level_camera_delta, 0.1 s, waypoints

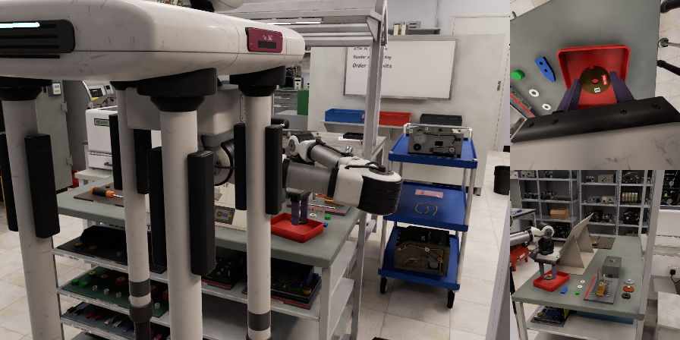R 139 463 1219, 0 100 -1, -49 -1 -87, 53. Base. Camera 514, 0 25 97, 100 -1 0

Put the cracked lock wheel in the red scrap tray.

R500502500500500500490 B500500500
